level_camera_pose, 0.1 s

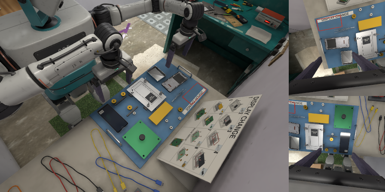R -76 539 352, 0 100 0, -73 0 -69, 128. L 221 578 589, 0 100 0, -73 0 -68, 128. Base. Camera 1598, 7 85 52, 100 -8 0
R481635338500600500427500431128 L555644397500600500427500432128 B500500500

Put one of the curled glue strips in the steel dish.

B507500490
